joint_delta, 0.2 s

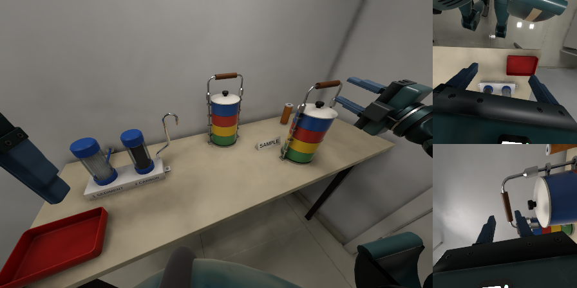R joints 114 118 -102 130 55 -8 -59, 426 -435 277, 98 15 14, 13 2 -99, 42. L joints 149 56 -99 127 -39 102 -106, 241 198 263, 0 0 -100, 0 100 0, 110. Torso joints 258. Base. Camera 114 -17 399, 78 -16 -61, -20 -98 0

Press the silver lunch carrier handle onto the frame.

R329559633526568577484500 B500500500
